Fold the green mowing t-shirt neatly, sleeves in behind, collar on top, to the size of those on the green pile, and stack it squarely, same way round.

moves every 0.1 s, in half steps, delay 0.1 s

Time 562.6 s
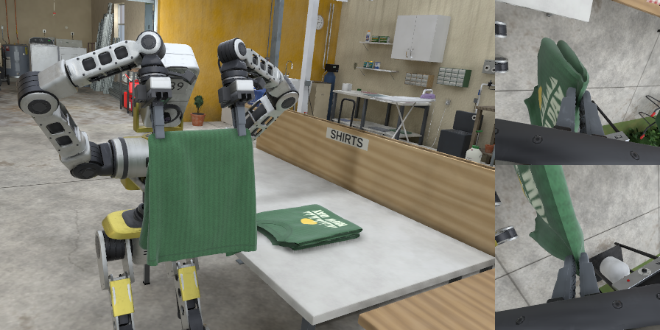C515 R457547493517593468542463417007e383528503 L504547518518593468542463417008e533525590

B533500500
B524500500
B514500500
hold
B501500504
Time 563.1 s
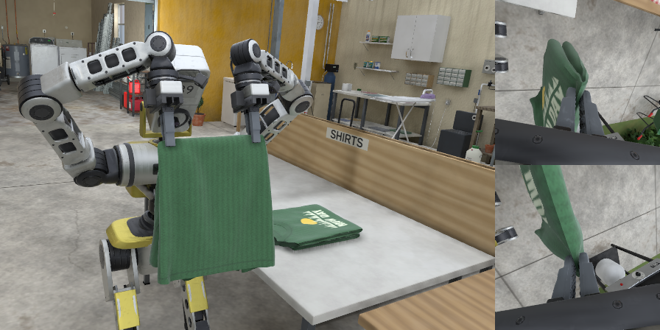C515 R465547479517593468542463417007e391528489 L511547504518593468542463417008e541525575

B501500511
B503500518
R501500498500500500500 B504500525
R502500501 L502500501 B504500532
B505500539
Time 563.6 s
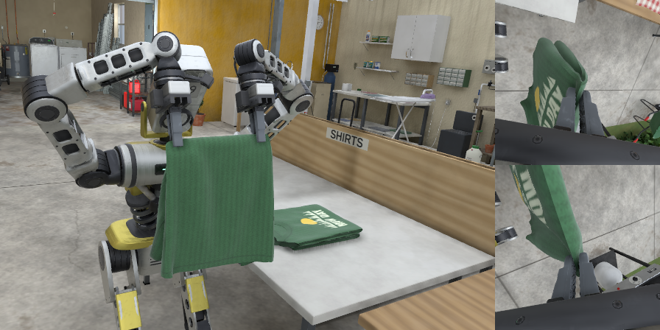C515 R470547479519593468546463419007e395528485 L515547507519593469546463419008e541525579

B506500545
B507500551
B507500556
B507501561
R502498501500498500500 L500500503 B508501566
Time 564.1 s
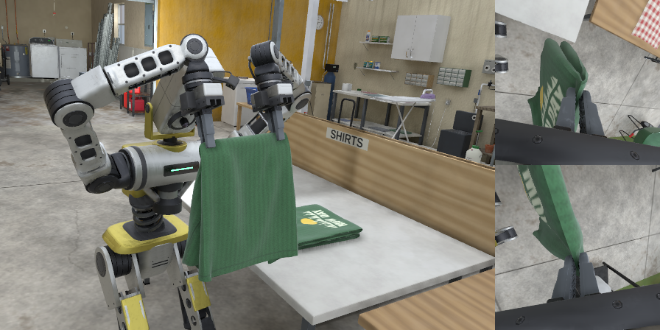C515 R488547483524593472559463428007e414528476 L528547519524593472559463428008e541525594

B509501571
L501500501500498500500 B509500575
L500498500 B509500578
B510501581
B511501583
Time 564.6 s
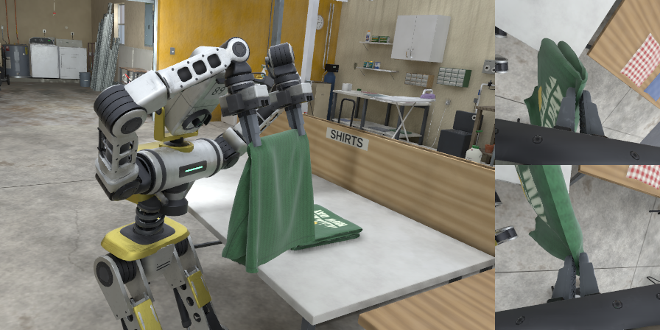C515 R514547495531593480576463447007e444528469 L543547540531593480576463447008e536525617

B511501585
B510501586
B510501586
B510501586
B511501586
